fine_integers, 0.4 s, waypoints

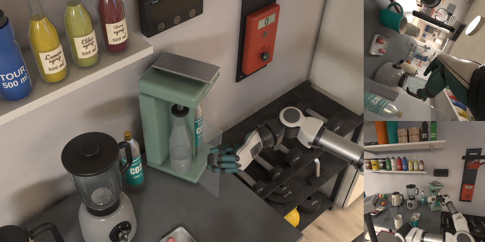R 641 -217 1157, 75 61 -26, -63 78 0, 28, tips 15 17 124, 15 76 125, 6 43 74, -10 40 66. Camera 80 324 2054, 57 -44 -69, -63 -77 -2
64073,-21731,115660,-6169,17547,4784,2796,1479,1685,12442,1485,7614,12548,614,4347,7396,-1013,3989,6553

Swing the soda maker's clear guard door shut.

67058,-26728,115631,-6159,17523,4799,2847,1483,1676,12442,1473,7607,12548,610,4347,7357,-1014,3991,6493
